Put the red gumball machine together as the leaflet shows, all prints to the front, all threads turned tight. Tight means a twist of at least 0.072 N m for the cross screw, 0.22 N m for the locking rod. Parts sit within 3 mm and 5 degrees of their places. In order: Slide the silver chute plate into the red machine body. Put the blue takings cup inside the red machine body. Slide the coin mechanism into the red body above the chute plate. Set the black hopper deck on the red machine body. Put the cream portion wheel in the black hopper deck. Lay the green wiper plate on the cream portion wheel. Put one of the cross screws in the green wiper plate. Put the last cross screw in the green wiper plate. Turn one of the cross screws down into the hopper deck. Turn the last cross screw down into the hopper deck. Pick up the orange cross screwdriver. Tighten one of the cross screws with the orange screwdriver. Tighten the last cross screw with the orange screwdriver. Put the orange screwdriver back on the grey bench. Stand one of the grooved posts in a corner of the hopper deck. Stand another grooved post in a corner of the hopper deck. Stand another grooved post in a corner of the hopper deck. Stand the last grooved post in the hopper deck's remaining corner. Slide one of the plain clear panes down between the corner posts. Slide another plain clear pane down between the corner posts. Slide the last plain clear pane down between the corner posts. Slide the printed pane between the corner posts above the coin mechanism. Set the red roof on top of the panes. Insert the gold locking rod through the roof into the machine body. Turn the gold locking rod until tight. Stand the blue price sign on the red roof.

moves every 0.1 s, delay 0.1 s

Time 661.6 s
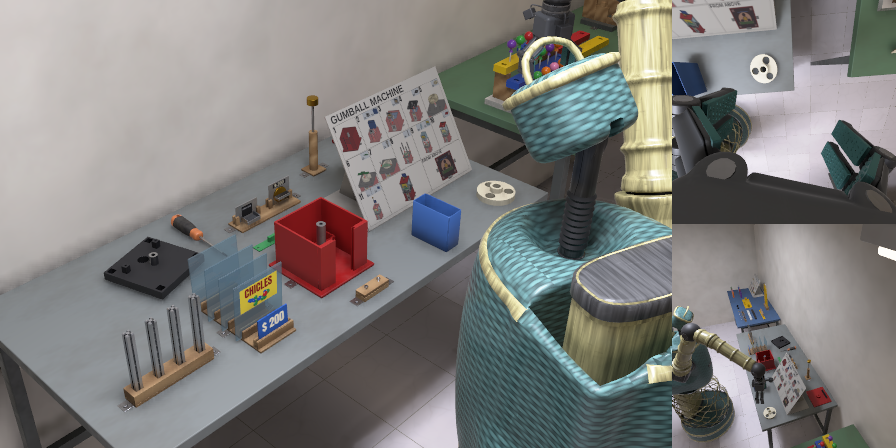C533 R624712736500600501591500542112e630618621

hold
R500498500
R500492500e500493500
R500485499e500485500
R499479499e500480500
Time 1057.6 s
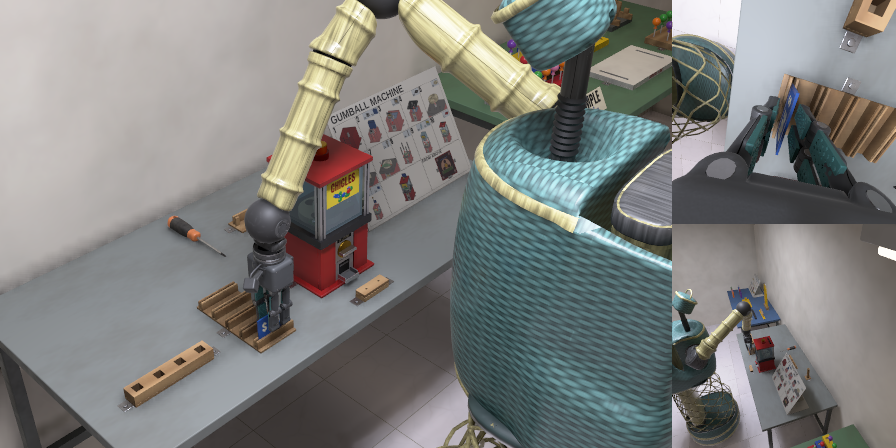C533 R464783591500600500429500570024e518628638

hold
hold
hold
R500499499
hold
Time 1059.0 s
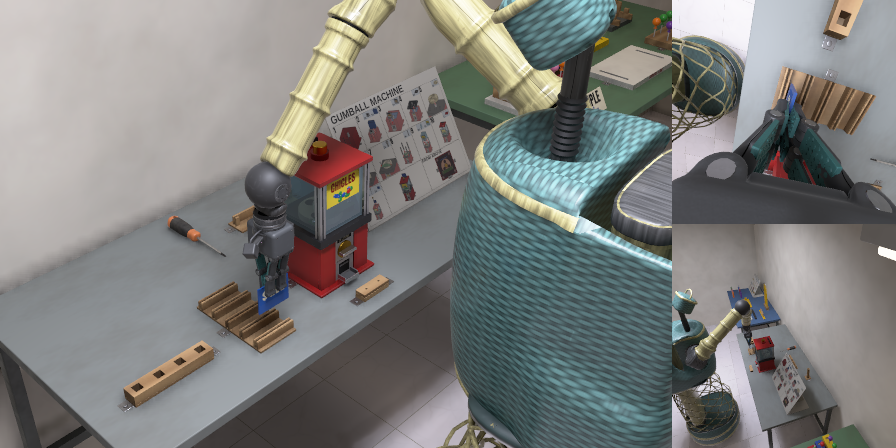C533 R465762595499600500429499570002e532617646

R504450520e536482521
R504450520500499499500e536484519
R503449521e536485517
R504450522e536487516
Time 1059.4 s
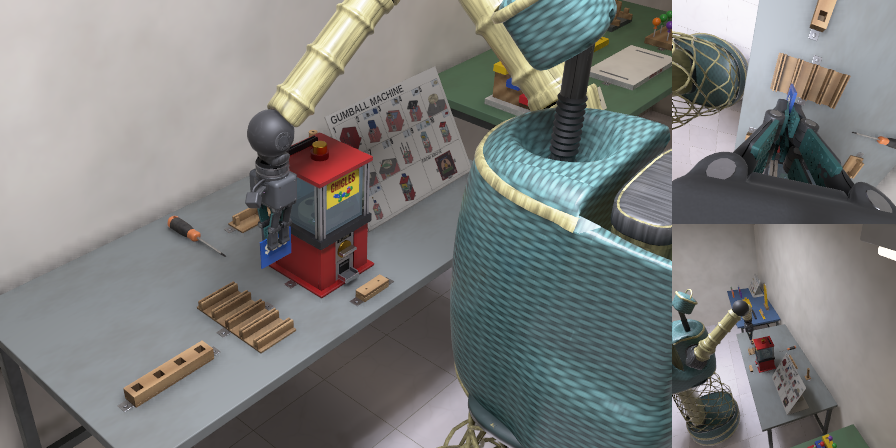C533 R467739604500600500429500570002e548609655

R505451523e535487515
R505452524e534489513
R504452524e532491512
R504454527e531493512
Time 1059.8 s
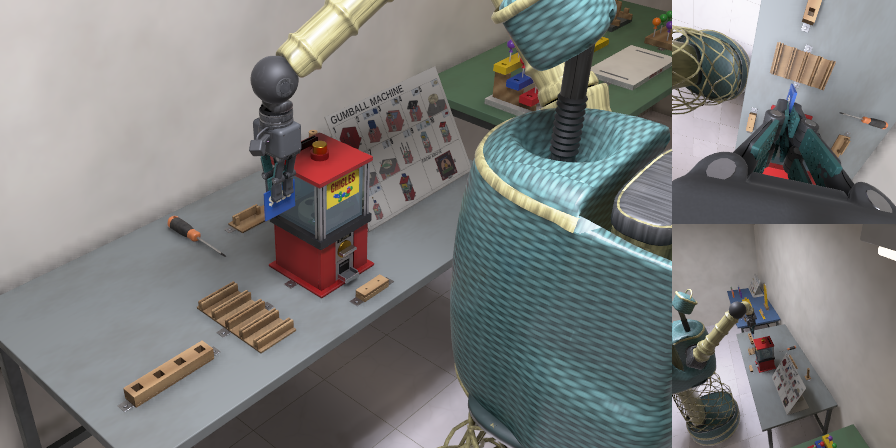C533 R469718614500600500428500570002e564603662

R505458532e530495513
R507469541e529500517
R509482548e528505520
R510492552e526509522
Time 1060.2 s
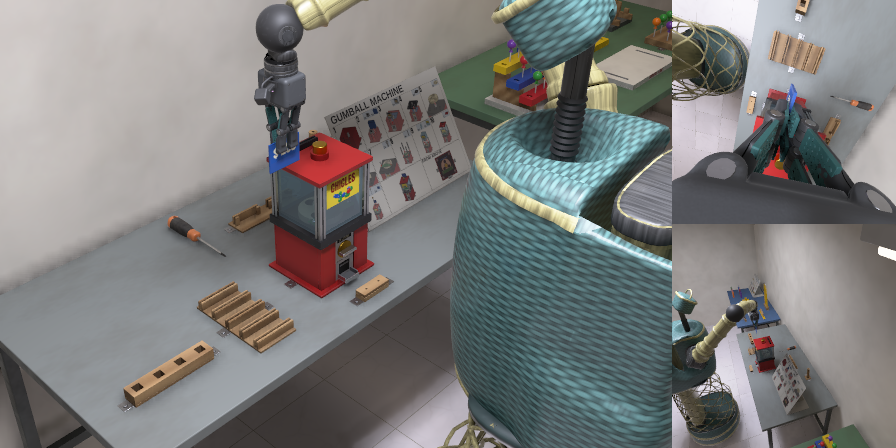C533 R472700628500600500428500570002e578601668

R511498553e523511522
R510500552e522512521
R509502549
R507510538
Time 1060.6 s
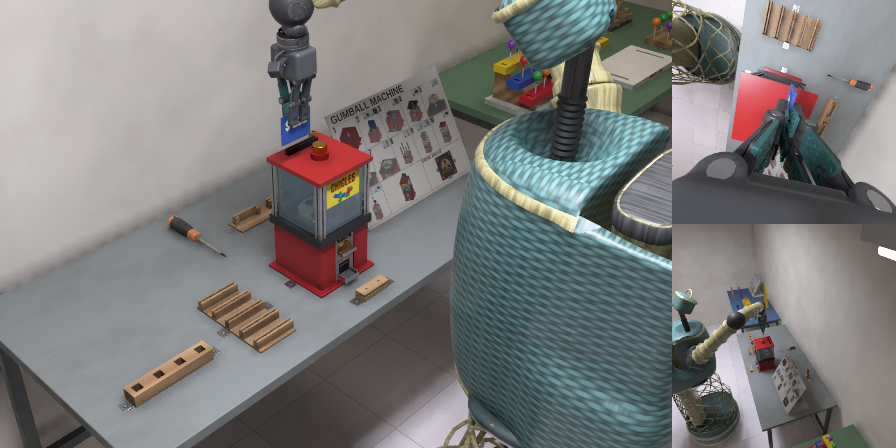C533 R476697652500600499428500570002e589606678

R505518526
R502519513
R501516504
R500509500
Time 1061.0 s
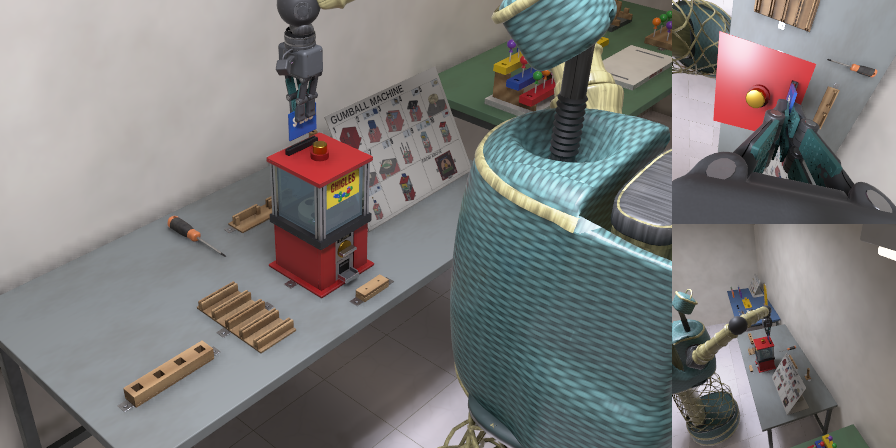C533 R479704664500600500428500570002e592610683

hold
hold
R500500499
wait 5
R498502502
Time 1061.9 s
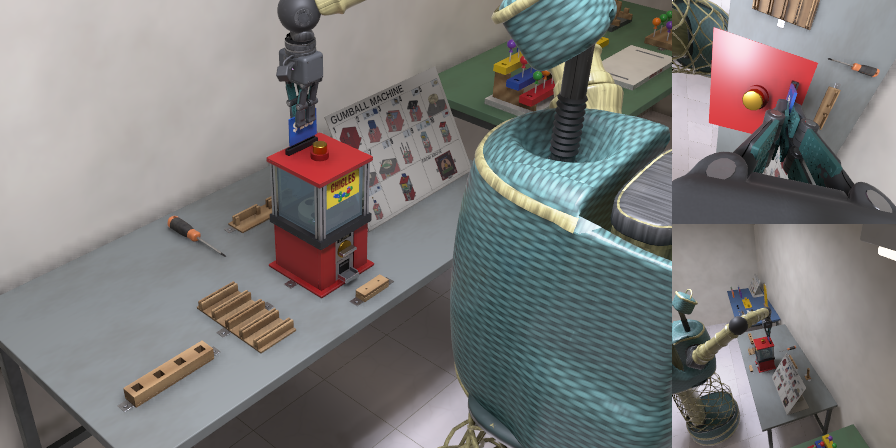C533 R479706664500600500428500570002e592611683

R496504505499499499500
R496504504
R498502501e498504503
R500502499
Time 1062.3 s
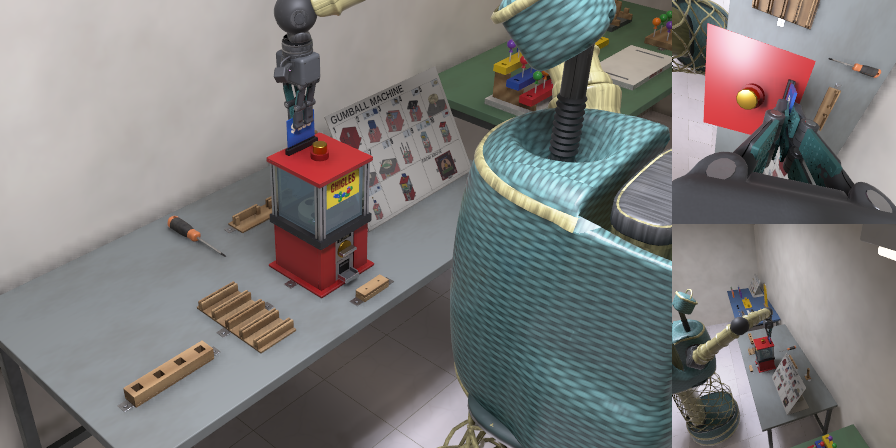C533 R478708666501600499428502569002e590612684

R501503499
R500504500
R500504500
hold
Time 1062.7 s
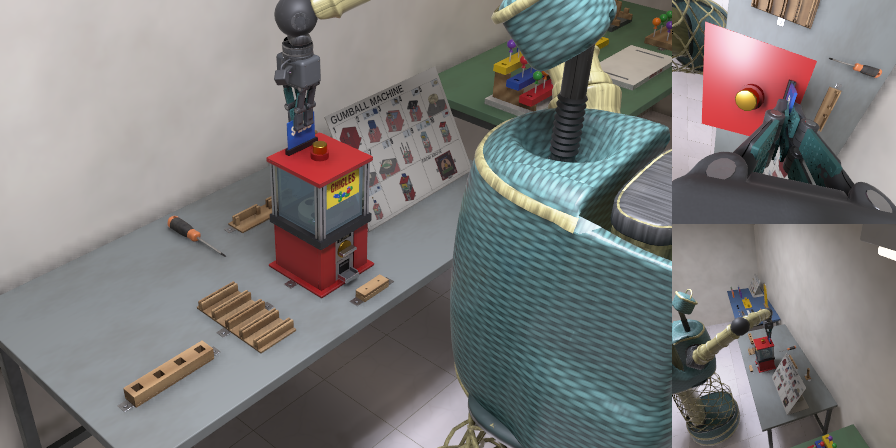C533 R478709666501600499428501569002e590613685

hold
hold
R500503499
R500505499
R500506500
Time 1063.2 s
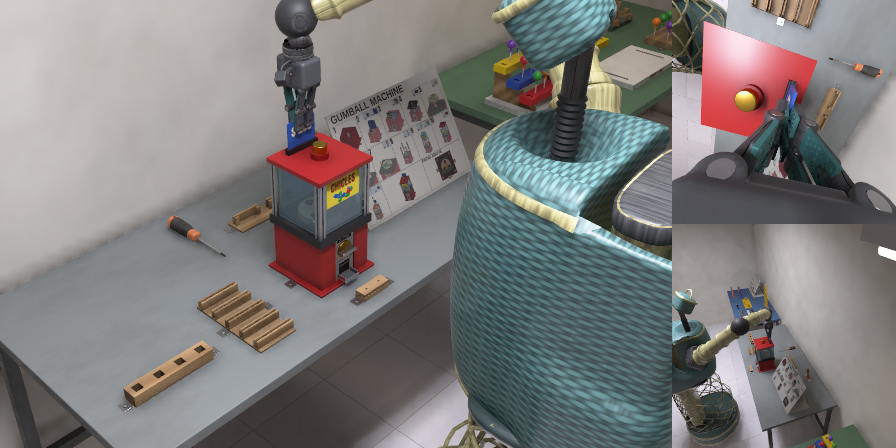C533 R478710666501600499428501569002e590613685

R500505500
hold
hold
R499500499500500500518
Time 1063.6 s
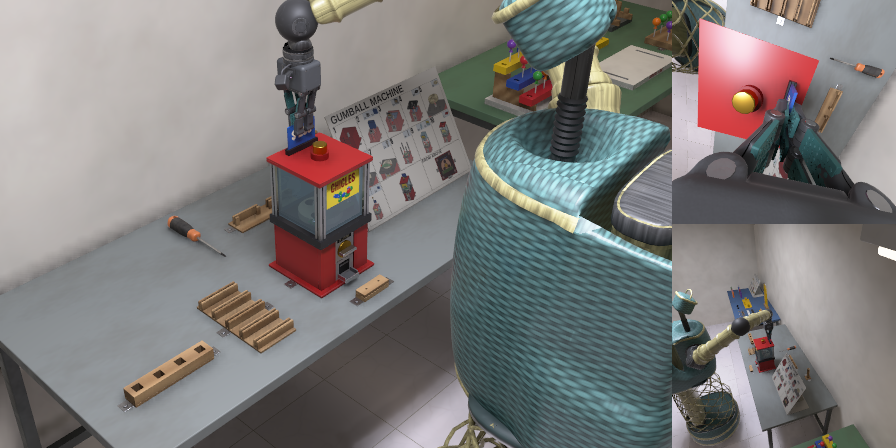C533 R478712666501600499428501569002e589614685

R500498499
R500490500
R500481500500500500540
R501472498500500500540e508493496
